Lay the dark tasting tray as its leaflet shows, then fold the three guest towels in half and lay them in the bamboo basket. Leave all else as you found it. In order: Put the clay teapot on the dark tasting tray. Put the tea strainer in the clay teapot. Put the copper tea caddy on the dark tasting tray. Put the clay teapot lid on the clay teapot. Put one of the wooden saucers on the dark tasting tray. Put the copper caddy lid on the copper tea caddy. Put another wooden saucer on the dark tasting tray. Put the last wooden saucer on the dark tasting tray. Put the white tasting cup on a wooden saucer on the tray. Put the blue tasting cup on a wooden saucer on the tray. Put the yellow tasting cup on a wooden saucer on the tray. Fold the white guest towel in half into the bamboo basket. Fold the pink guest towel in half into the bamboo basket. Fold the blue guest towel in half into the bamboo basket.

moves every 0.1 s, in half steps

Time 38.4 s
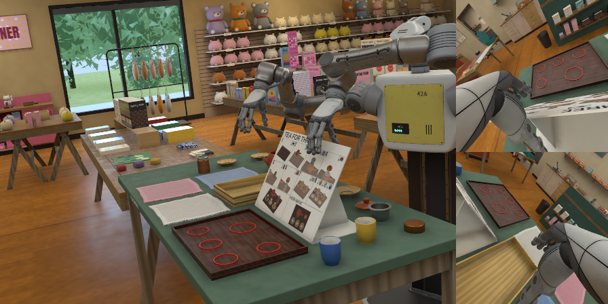C512 R518577729500600500430500429104t509490633i525612635m507613635r489613631e569573814 L563580626500600500570500571104t509510633i525388635m506387635r489387631e645512586

R503498501 L503498501
R503494501 L503494501
R504484500e500486500 L504484498e498488501
R504470500e500472500 L504472498e498474501
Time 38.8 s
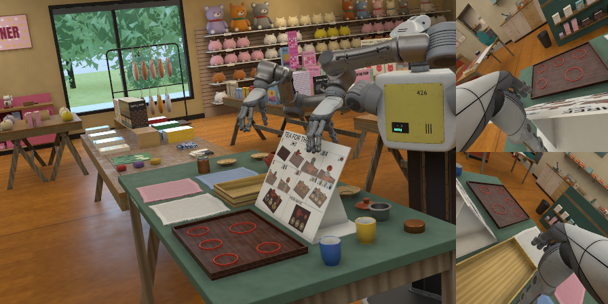C512 R518576729501600500430500429104t509490633i525612635m507613635r489613631e569572814 L563579626500600500570500571104t509510633i525388635m506387635r489387631e645511586

R504458500e499460498 L504460500e496464502
R503450501e497454497 L504450500e496460502
R502444499e495450498 L503444501e499454503
R504450498e497452499 L502450499e499456503
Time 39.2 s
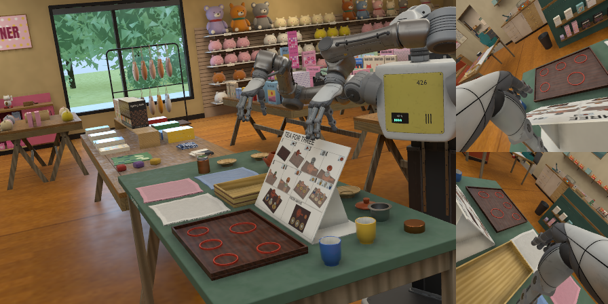C512 R518565729500600500429500429104t509490633i525612635m507613635r489613631e569562814 L563567626500600500570500571104t509510633i525388635m506387635r489387631e645502586

R504456500e500456500 L502456499e496462502
R504456500e500458500 L504458500e496462502
R502460499e499460498 L504460500e496462502
R502456499e497458499 L503456501e496462502
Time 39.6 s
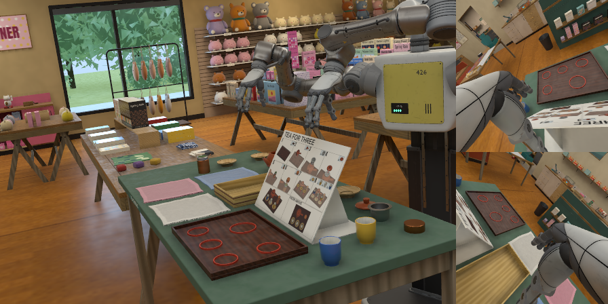C512 R518556729501600500430500429104t509490633i525612635m507613635r489613631e569553814 L563559626500600500570500571104t509510633i525388635m506387635r489387631e645493586

R504458500e500460500 L503460501e496464502
R504460500e500462500 L504462500e496464502
R504460500e500460500 L504460500e496464502
R503458501e500460500 L504458498e496462502
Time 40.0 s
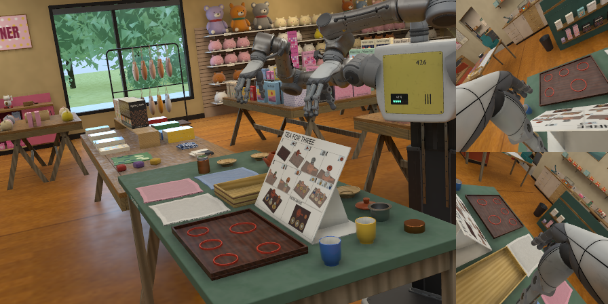C512 R518547729501600500430500429104t509490633i525612635m507613635r489613631e569545814 L563550626500600500570500571104t509510633i525388635m506387635r489387631e645484586

R504458500e500460500 L502458499e496462502
R504460500e500460500 L503460501e496464502
R504468498e502464499 L504468500e494468501
R502480499e503476501 L504480500e494478501
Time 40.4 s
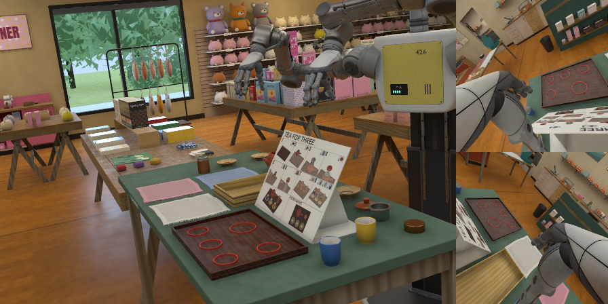C512 R518541729501600500430500429104t509490633i525612635m507613635r489613631e569536814 L563543626500600500570500571104t509510633i525388635m506387635r489387631e645476586

hold
hold
hold
hold
hold
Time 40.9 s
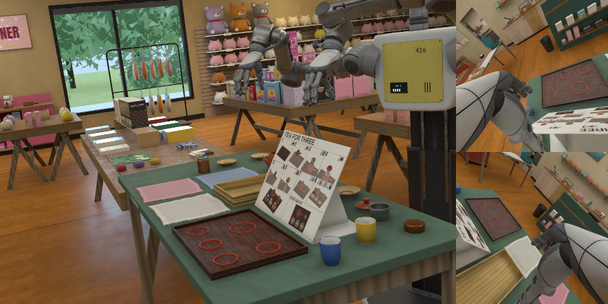C512 R517540729501600500430500429104t509490633i525612635m507613635r489613631e569535814 L563543626500600500570500571104t509510633i525388635m506387635r489387631e645475586

L504498500 B500500497
B500500486
B500500470
B500500455
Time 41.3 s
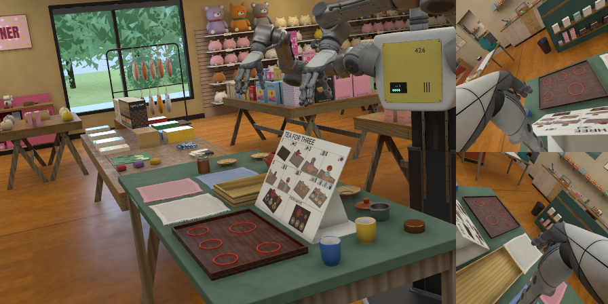C512 R519540736501600500426501432104t509490633i525612635m507613635r489613631e574535819 L560543630500600500573500568104t509510633i525388635m506387635r489387631e640475587

B500500443
B500500435
B500500431
R506496498 B500500431
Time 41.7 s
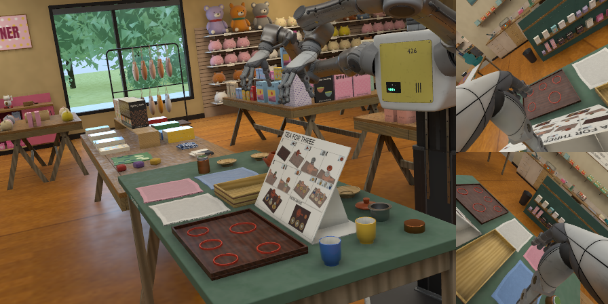C512 R527540766501600500415500447104t509490633i525612635m507613635r489613631e597535837 L548543654500600500585500553104t509510633i525388635m506387635r489387631e618475597

B500500437
B500500447
B500500459
B500500474
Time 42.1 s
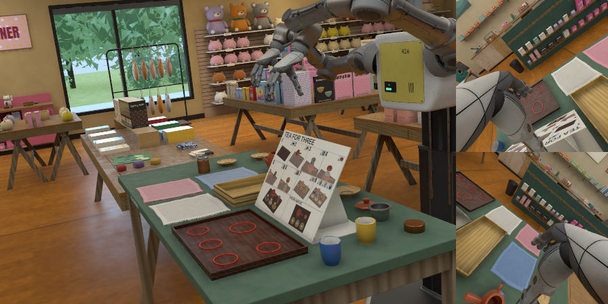C512 R539540789500600500408500461104t509490633i525612635m507613635r489613631e619535848 L541543676500600500592500539104t509510633i525388635m506387635r489387631e601475608

hold
hold
hold
hold
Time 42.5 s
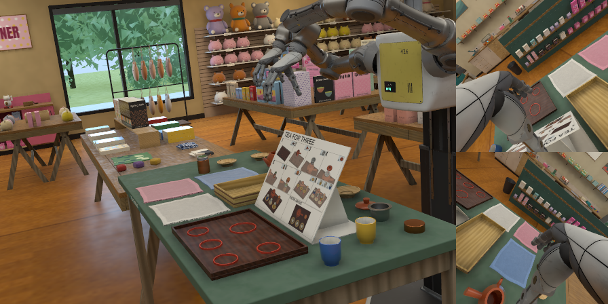C512 R540540791500600500407500463104t509490633i525612635m507613635r489613631e622535849 L540543678500600500593500537104t509510633i525388635m506387635r489387631e599475609

hold
L507500495501494497500
L509504485501486493500
L509506476504480489500
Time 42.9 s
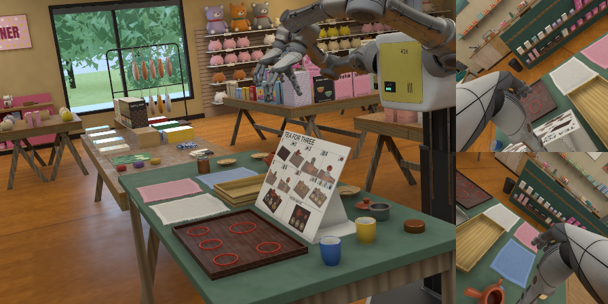C512 R540540792501600500407500463104t509490633i525612635m507613635r489613631e622535849 L541543677503600501591497541104t509510633i525388635m506387635r489387631e599475609

L511508474505476487500
L511508474504474485500
L512508473504474485500
L513508475503474486500
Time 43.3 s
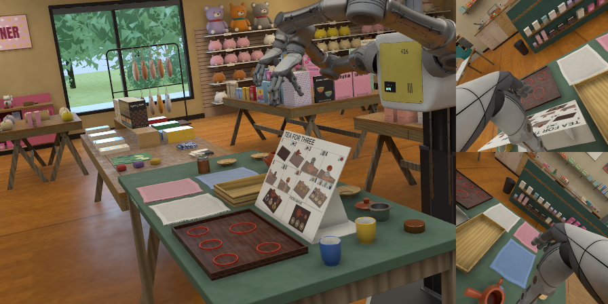C512 R540540791501600500407500463104t509490633i525612635m507613635r489613631e622535849 L543545672511599505582488556104t509510633i525388635m506387635r489387631e599477607

L511506476503474488500
L511506476503474488500
L511506476503474486500
L512504477503474486500
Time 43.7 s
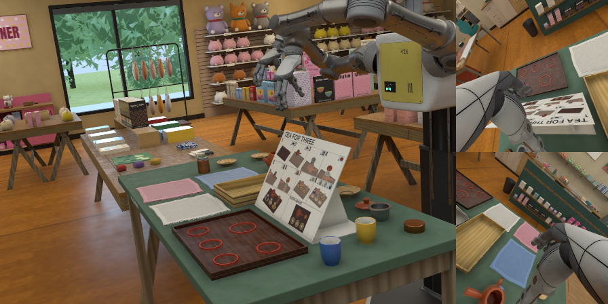C512 R540540791501600500407500463104t509490633i525612635m507613635r489613631e622535849 L545547668519598511568479570104t509510633i525388635m506387635r489387631e598480606

L510504478503472488500
L510504478502472488500
L510504478502474488500
L508504479502474488500
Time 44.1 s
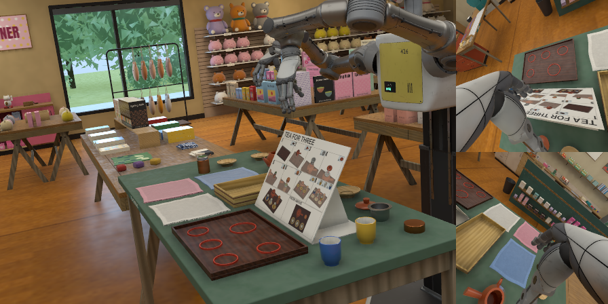C512 R540540791501600500407500463104t509490633i525612635m507613635r489613631e622535849 L547548663525595518550472582104t509510633i525388635m506387635r489387631e598482605

L510504478502474488500
L508504479502472488500
L509502481502472488500e498500505
L507502482502474488500e500488511
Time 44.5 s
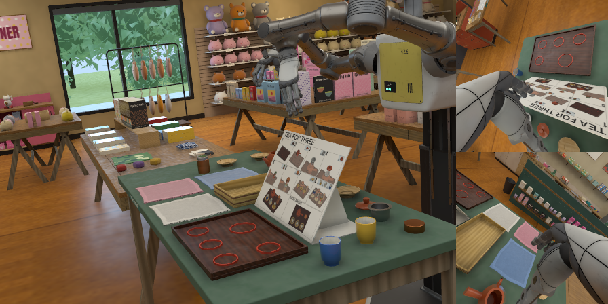C512 R540540791501600500407500463104t509490633i525612635m507613635r489613631e622536849 L549549659530592526527466590104t509510633i525388635m506387635r489387631e598483605

L507502482500474489500
L507502482500472489500
L507502482500472489500e497502503
L507502482500472489500e499494507
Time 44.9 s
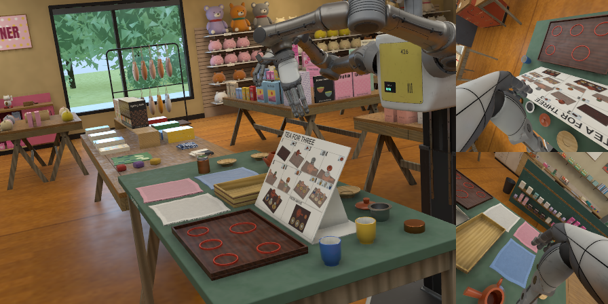C512 R540540791501600500407500463104t509490633i525612635m507613635r489613631e622535849 L550550656531589532505465594104t509510633i525388635m506387635r489387631e598483605

L507502482501472491500e498496505
L506502482501472491500e498498505
L504502483500472489500e498496510
L504504483500474489500e493504509
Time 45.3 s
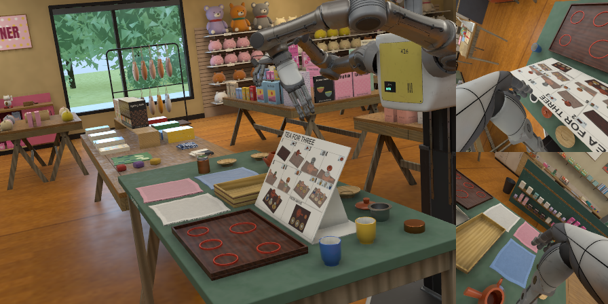C512 R540540791501600500407500463104t509490633i525612635m507613635r489613631e622535849 L550550652530587539482466592104t509510633i525388635m506387635r489387631e598481605

L502504484501474491500
L504504483499472492500
L504504483498472490500
L502504484498472490500e493510505
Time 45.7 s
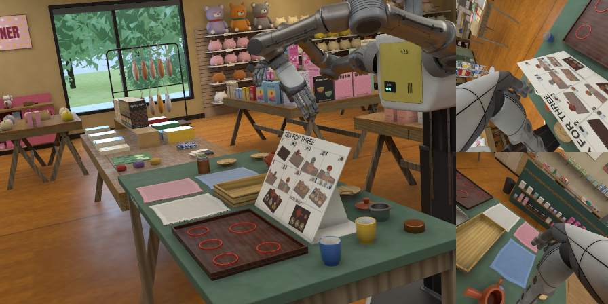C512 R540540791501600500407500463104t509490633i525612635m507613635r489613631e622535849 L550551649528585544461468586104t509510633i525388635m506387635r489387631e598484604

L500504485500472489500e495502509
L499502483501472491500e495506504
L499504483499472492500
L497504484499472492500
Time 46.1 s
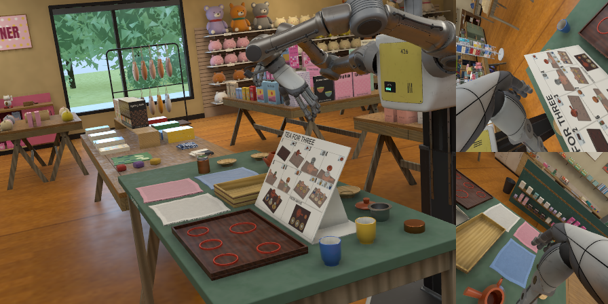C512 R540540792501600500407500463104t509490633i525612635m507613635r489613631e622536849 L549553646524584549441473576104t509510633i525388635m506387635r489387631e597485604

L497504484499472492500
L497504482499472492500
L497504482498472490500
L495504483498472490500
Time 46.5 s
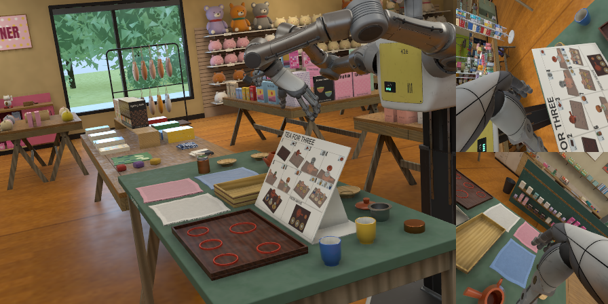C512 R540540791501600500407500463104t509490633i525612635m507613635r489613631e622536849 L547554643519583552425478562104t509510633i525388635m506387635r489387631e597489603

L493504483499472492500
L493504483499472492500
L495504483499472492500
L496504486499480494500
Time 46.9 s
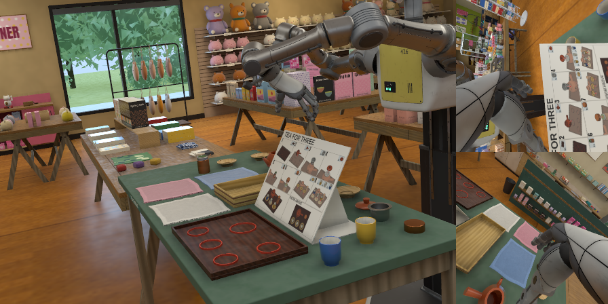C512 R540540791501600500407500463104t509490633i525612635m507613635r489613631e622536849 L545555640513583554412485545104t509510633i525388635m506387635r489387631e596493601

L499500492501486497500
hold
L504498498500498500500
hold
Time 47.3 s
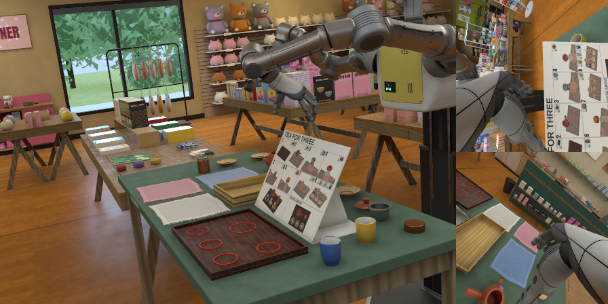C512 R540540791501600500407500463104t509490633i525612635m507613635r489613631e622536849 L544555639511583555409486539104t509510633i525388635m506387635r489387631e596495600

hold
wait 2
L506498498
hold
L506498498
